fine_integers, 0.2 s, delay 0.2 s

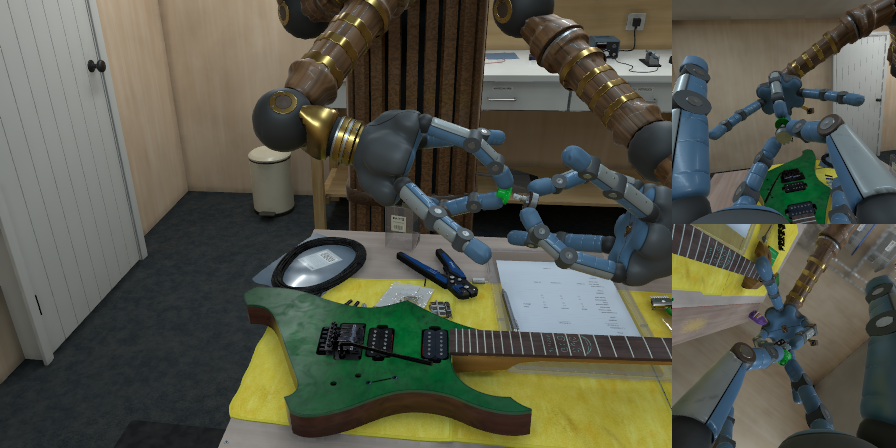R 793 149 1230, 6 96 -28, 20 27 94, 9, tips 0 -14 179, 132 0 168, 0 15 179, -131 0 169. L 798 203 1215, -12 -97 23, -73 24 64, 17, tips 0 18 178, 128 0 172, 0 -19 178, -128 0 172. Camera 1503 80 1532, -88 -17 -45, -17 99 -4
79268,14920,122954,-3044,-24439,-18369,928,0,-1369,17881,13199,2,16843,-18,1519,17869,-13133,2,16863,79838,20264,121524,12029,-6396,6196,1697,0,1793,17779,12772,-1,17187,14,-1864,17802,-12775,-2,17185

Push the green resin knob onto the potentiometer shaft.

79259,15236,122910,-3044,-24438,-18367,0,0,-1092,17738,13190,2,16851,-34,1116,17656,-13141,2,16856,79847,20266,121517,12029,-6395,6196,205,0,768,17259,12761,-1,17195,77,-265,16902,-12764,-2,17193
